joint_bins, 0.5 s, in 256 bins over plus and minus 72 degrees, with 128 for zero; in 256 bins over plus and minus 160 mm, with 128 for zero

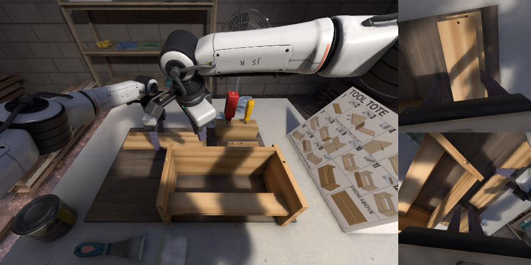R joints 110 7 -100 88 -88 87 -41, 497 -3 205, 29 -13 -95, 83 52 18, 18. L joints 87 12 -104 38 -80 78 -65, 631 177 40, 0 0 -100, 100 0 0, 90. Torso joints 315. Base. Head 0 43. Camera 153 0 529, 73 0 -68, 0 -100 0

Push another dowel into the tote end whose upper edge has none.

113 141 117 116 114 109 52 36 128 128 128 128 128 128 128 158 128 128 128 128 128 128
